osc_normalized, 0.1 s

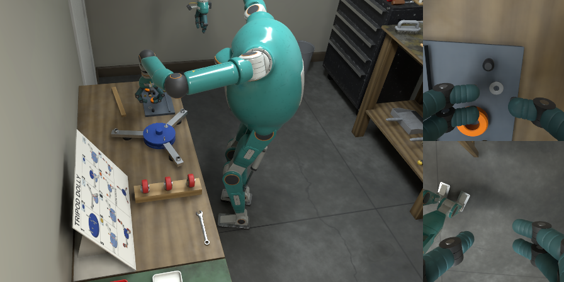R 307 -310 210, 0 0 -100, 47 -88 0, 40, tips 0 -29 145, 12 28 146, -12 28 146. L 473 174 46, -1 0 -100, 94 35 -1, 26, tips 0 22 129, 12 -21 131, -12 -21 131. Base. Camera 46 1694 1187, 6 -75 -66, -99 -13 5

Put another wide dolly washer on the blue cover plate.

[0.000, 0.000, 0.000, 0.000, 0.000, 0.000, 0.38, 0.000, 0.000, 0.000, 0.000, 0.000, 0.000, 0.000, 0.000, 0.000, 0.000, -0.003, -0.020, -0.001, -0.007, 0.009, 0.59, 0.000, 0.000, 0.000, 0.000, 0.000, 0.000, 0.000, 0.000, 0.000, 0.000, 0.000, 0.000]
